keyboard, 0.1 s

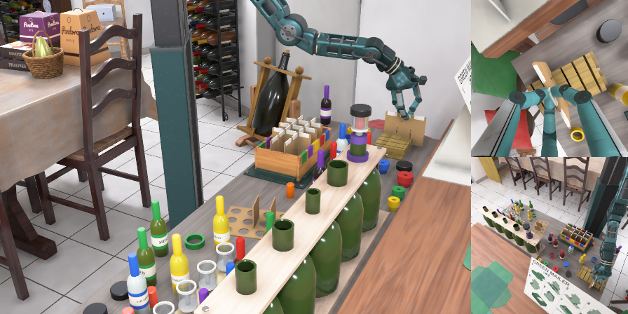R 531 647 1570, 22 97 -13, -97 22 1, 0, tips 0 -6 151, 9 5 152, -5 3 151. Base. Camera 751, -2 44 90, 100 4 0

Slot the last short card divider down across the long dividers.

> r8 z29
